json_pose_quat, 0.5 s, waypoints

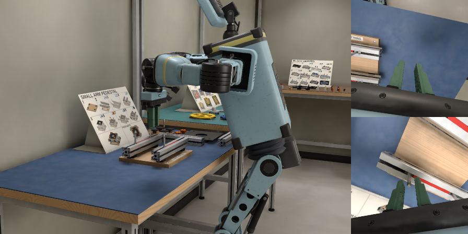R 426 58 126, 1 0 -100, -49 87 0, 22. L 302 414 212, 0 0 -100, 23 97 0, 22. Base. Camera -167 1977 525, 24 -96 -17, -97 -24 1
{"right": {"position": [0.426, 0.058, 0.126], "rotation": [0.005, -0.253, 0.968, 0.000], "gripper": 0.022}, "left": {"position": [0.302, 0.414, 0.212], "rotation": [0.001, -0.117, -0.993, 0.000], "gripper": 0.022}, "base": [0.000, 0.000, 0.000]}

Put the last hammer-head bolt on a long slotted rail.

{"right": {"position": [0.435, -0.006, 0.164], "rotation": [0.004, -0.071, 0.997, 0.000], "gripper": 0.036}}
